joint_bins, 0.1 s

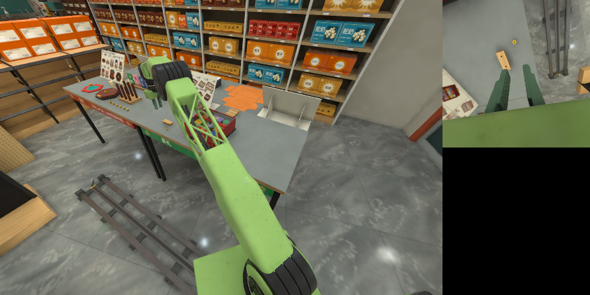R joints -16 60 47 0 73 158, 1088 303 174, 0 0 -100, -63 78 0, 26. Torso joints 619. Base. Head -16 43. Camera 19 172 746, 70 -20 -69, -28 -96 0

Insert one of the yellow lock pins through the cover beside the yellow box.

128 130 127 127 129 129 65 128 128 128 128 128 128
